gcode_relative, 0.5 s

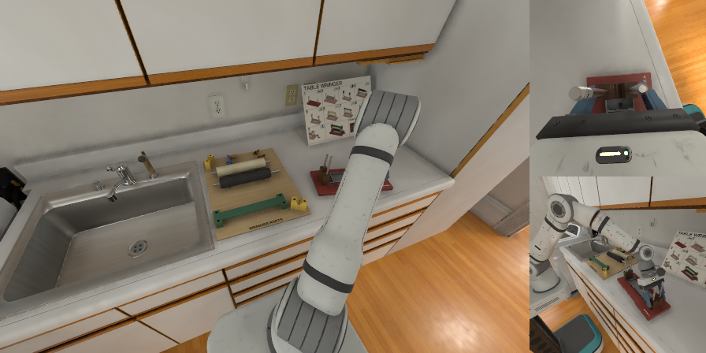R 420 -585 60, -14 -48 -87, -96 27 0, 75. Base. Camera 0 119 649, 67 -27 -69, -38 -93 0

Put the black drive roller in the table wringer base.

G91 G1 X31.7 Y65.3 Z70.8 A-0.2 B0.0 C0.5 S59.3
